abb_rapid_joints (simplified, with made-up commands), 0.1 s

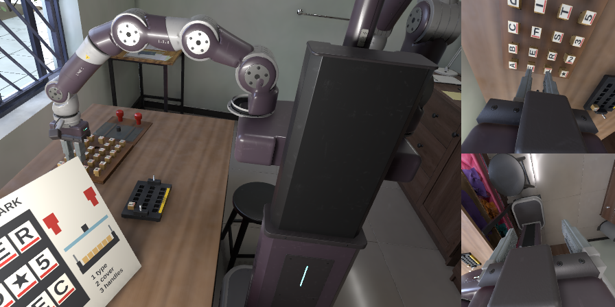R joints -5 -5 22 129 0 34 4, 306 -167 279, 0 0 -100, 0 -100 0, 94. L joints 92 67 11 60 0 43 -96, 42 706 71, 0 -1 -100, -8 -100 1, 26. Torso joints 786. Base. Camera -739 223 661, 84 1 -54, 8 -99 10
T_ROB_R: MoveAbsJ [-4.6,-4.7,22.2,128.8,0.2,33.8,4.4], v10, fine, tool0;
T_ROB_R: g_MoveTo 94.0;
T_ROB_L: MoveAbsJ [91.9,66.5,11.3,59.6,-0.3,42.9,-96.1], v10, fine, tool0;
T_ROB_L: g_MoveTo 26.3;
Set_torso [785.6];
Set_base [0.0,0.0,0.0];

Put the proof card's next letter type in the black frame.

T_ROB_R: MoveAbsJ [-4.5,-4.7,22.2,128.8,0.1,33.8,4.4], v10, fine, tool0;
T_ROB_L: MoveAbsJ [91.0,70.5,8.9,54.6,0.1,45.7,-95.8], v200, fine, tool0;
Set_base [0.1,0.2,0.0];
